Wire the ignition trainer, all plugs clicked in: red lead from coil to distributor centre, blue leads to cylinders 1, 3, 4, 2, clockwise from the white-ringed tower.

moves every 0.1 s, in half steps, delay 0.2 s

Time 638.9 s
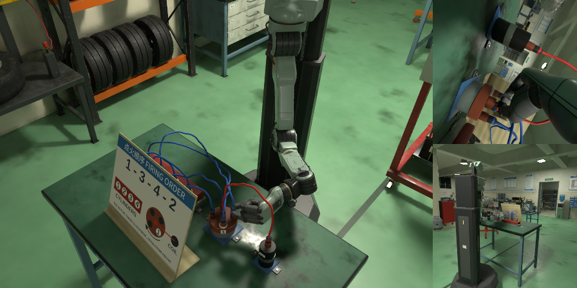C540 R515751462405522523476496403001t518541648i522569651m508554576r486552567e571754562

R500502500t499500500i501500500
Ri500501500
Rt500499500
Ri500501500
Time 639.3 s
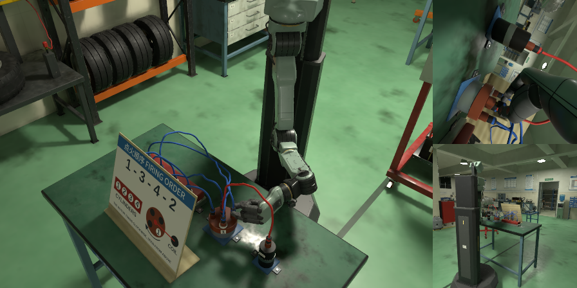C540 R515751462405522523476496403004t517539649i522571651m508554576r486552567e571754562

Rt501499500i500502500
Rt501496499i499506499m500499502r500499502
Rt502495499m500501505r500498506
Rt502496500m500500506r500499506
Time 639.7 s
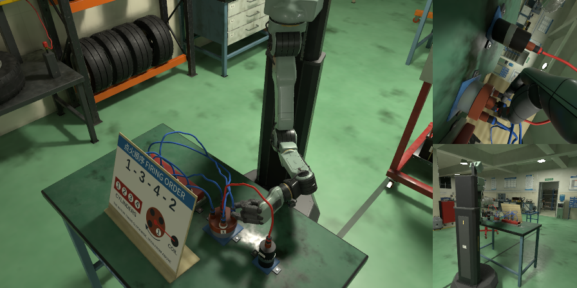C540 R515751462405522523476496403007t517537649i522572651m508554576r486552567e571754563

Rt502499500m500499504r500499507
R498496501497500490500t501502500m500497506r500499506
R494494502495500476500t500502500m500498505r500498505
R492492502494500468500m500499504r500499503
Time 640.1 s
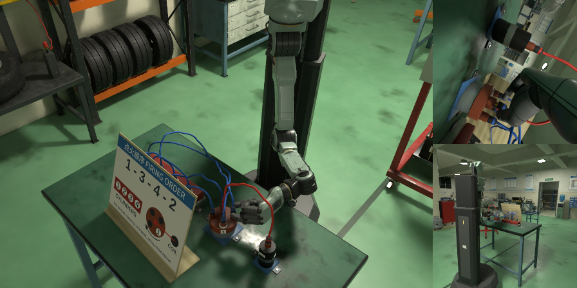C540 R515751462405523523476496403013t519533648i521578650m508553582r486550575e571754562

R495492504492500467500m500500503
R495490504492500467500r500500501
R492490502494500468500m500501502
R492492502493500469500
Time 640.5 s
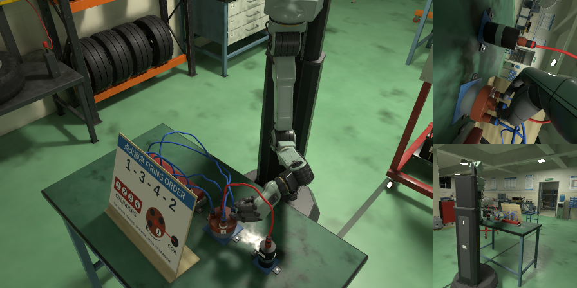C540 R515751463413545521475497403010t519535648i521578650m508551588r486549579e569753560

R492494502492500467500m500501501
R492492502494500466500
R494492502494500468500
R494496502493500469500t500503500i500497500
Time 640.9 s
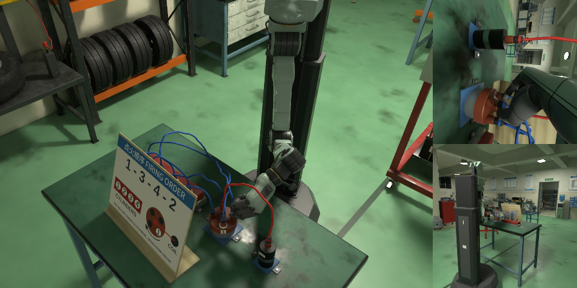C540 R514750463427566518475499403011t519535648i521578650m508552589r486548580e565751557

R494496502493500469500i500496499
R496496501495500476500t500499500i500501500
Rt500499500i500499500
Rt501507498i501494499m500500499r500500499
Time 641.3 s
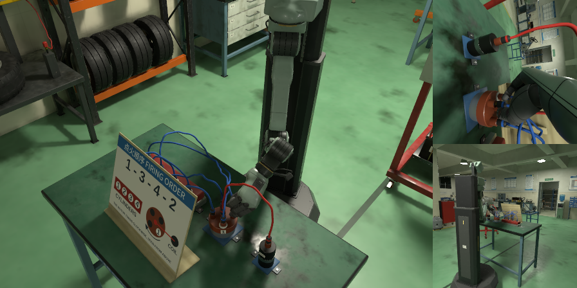C540 R513750463444582514475500403008t519537648i521575649m508552589r486548580e560750554

R500500500t502516496i502485496m500500496r500500496
Rt502522493i503481493
Rt503527490i504476490m500500496r500500496
Rm500500496r500500497
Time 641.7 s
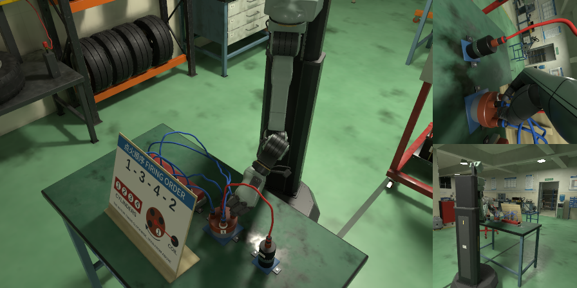C540 R513750463446583514475500403003t520539648i521571649m508552587r486549577e560750554

R500502500t503526490i505475489m500500496r500500497
R501506502m500500496r500501497
R501512502m500500496r500501497
R501518504t504526490i496476489m500500496r500501497
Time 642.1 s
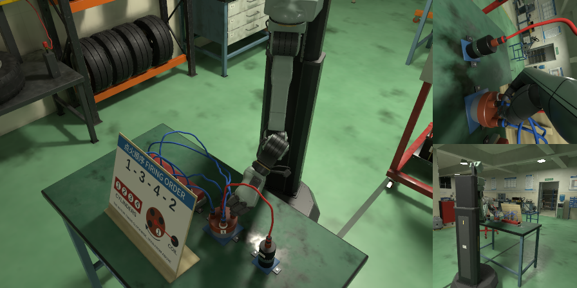C540 R513750463446583513475499403001t520542647i527571649m508552582r486549573e560750555

R500520506
R496524507t507525491i495479491m500501497r500501497
R494526506
R492528509
